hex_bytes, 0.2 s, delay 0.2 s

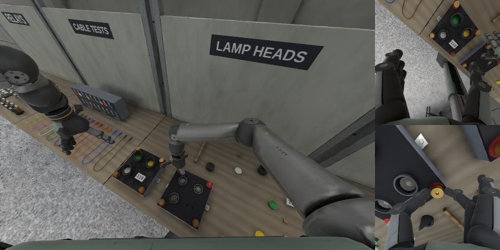R -48 717 322, 0 100 0, -50 0 87, 26, tips 0 -23 144, 23 82 144, 0 21 145, -23 82 144. L -382 410 285, 0 100 -1, 98 0 18, 126, tips 0 76 145, 23 -74 147, 0 -74 147, -23 -74 147. Base. Camera 800, 0 73 69, 100 0 0

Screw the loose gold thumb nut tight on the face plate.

7FF7FB7FE800800800C4780080080080084F7C180080080080082D7E3800800800800800800000800800800800800800800800800800800800800800800
